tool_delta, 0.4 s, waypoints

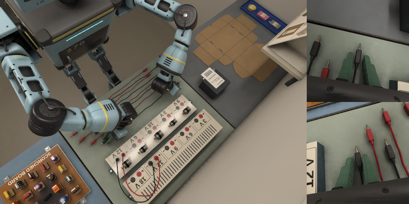R -167 907 165, -51 73 -45, -66 0 75, 19. L 194 907 486, 50 74 45, 67 0 -75, 19. Base. Camera 923, 7 92 38, 100 -7 0

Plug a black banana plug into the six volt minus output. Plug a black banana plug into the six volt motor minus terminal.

R499501501500499500481 L499500501500500500481 B500500500
